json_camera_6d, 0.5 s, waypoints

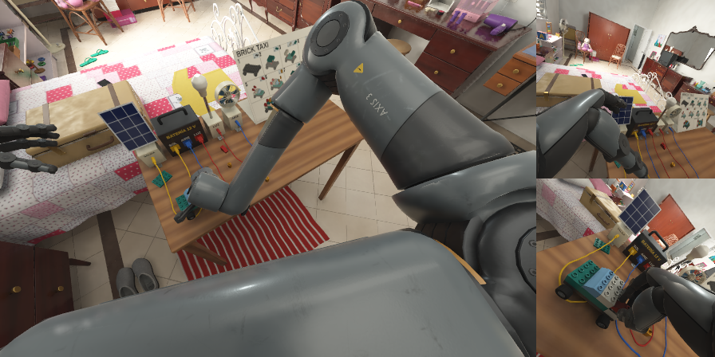R -195 42 618, 7 41 91, -57 -73 38, 9, tips 17 36 122, 25 62 124, 6 62 124, -13 42 57. L -473 -63 395, 70 -6 71, 51 74 -44, 96, tips 17 13 122, 29 -106 123, 6 -107 125, -18 -107 121. Camera 634, 0 -50 -86
{"right": {"position": [-0.195, 0.042, 0.618], "rotation": [-0.818, 0.545, -0.186, -0.571, -0.729, 0.377], "gripper": 0.009, "thumb": [0.017, 0.036, 0.122], "index": [0.025, 0.062, 0.124], "middle": [0.006, 0.062, 0.124], "ring": [-0.013, 0.042, 0.057]}, "left": {"position": [-0.473, -0.063, 0.395], "rotation": [0.500, -0.673, -0.545, 0.512, 0.738, -0.440], "gripper": 0.096, "thumb": [0.017, 0.013, 0.122], "index": [0.029, -0.106, 0.123], "middle": [0.006, -0.107, 0.125], "ring": [-0.018, -0.107, 0.121]}}

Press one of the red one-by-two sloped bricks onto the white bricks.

{"right": {"position": [-0.194, 0.046, 0.622], "rotation": [-0.817, 0.548, -0.179, -0.571, -0.728, 0.380], "gripper": 0.000, "thumb": [0.021, 0.066, 0.107], "index": [0.023, 0.043, 0.117], "middle": [0.006, 0.046, 0.116], "ring": [-0.013, 0.043, 0.056]}, "left": {"position": [-0.473, -0.063, 0.395], "rotation": [0.500, -0.672, -0.546, 0.512, 0.738, -0.440], "gripper": 0.096, "thumb": [0.017, 0.013, 0.122], "index": [0.029, -0.106, 0.124], "middle": [0.006, -0.107, 0.125], "ring": [-0.018, -0.107, 0.121]}}
